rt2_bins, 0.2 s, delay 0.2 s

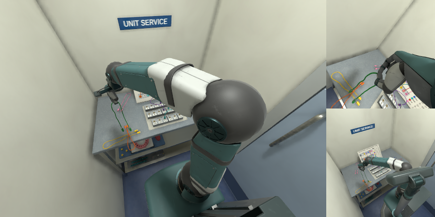R 495 259 340, -4 10 -99, 94 35 0, 0, tips 18 38 107, 20 51 108, 7 44 65. Base. Head -19 47. Camera 15 147 740, 65 -22 -73, -32 -95 0

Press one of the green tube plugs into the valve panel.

0 128 128 128 128 128 128 254 128 128 128 128 128 128 128 128 128 128 128 128 128 128
